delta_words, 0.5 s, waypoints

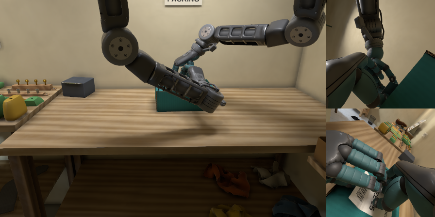R 85 290 1044, -2 100 5, -100 -2 -6, 21, tips 16 29 125, 21 65 125, 4 64 125, -13 65 121. L 100 273 1002, -42 39 82, -8 88 -46, 37, tips 15 -20 123, 21 -71 125, 5 -72 125, -12 -72 121. Base. Camera 397, 0 37 93, 100 0 0

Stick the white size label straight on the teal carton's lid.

R right 1 down 10 near 2 tipaway 0 close 1t494500499i500500500 L up 7 near 5 tipaway 0 open 7t498507501i500499500m500499500r500499500 B500500500
